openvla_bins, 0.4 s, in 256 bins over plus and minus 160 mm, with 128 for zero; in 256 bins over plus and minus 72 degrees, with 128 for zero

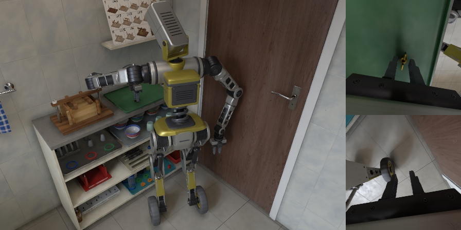R 324 272 1913, 0 84 55, 96 -15 22, 30. L -249 -113 1802, 0 83 55, 46 49 -74, 27. Base. Camera 1743, 0 -84 -55

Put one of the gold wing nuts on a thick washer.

128 128 128 128 128 128 70 128 134 132 128 128 128 63 128 128 128
